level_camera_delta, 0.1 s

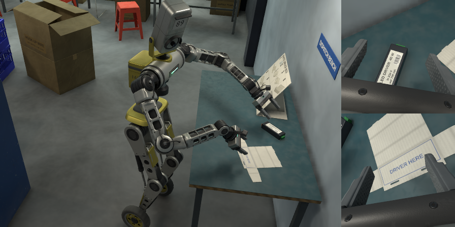R 438 1145 1348, 70 69 21, -7 36 -93, 76. L 638 1100 1598, 69 58 -43, -65 25 -71, 88. Base. Camera 1257, 3 58 81, 100 -5 0

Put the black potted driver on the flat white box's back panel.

R509535522480488509497 L505548523520502528498 B500500500
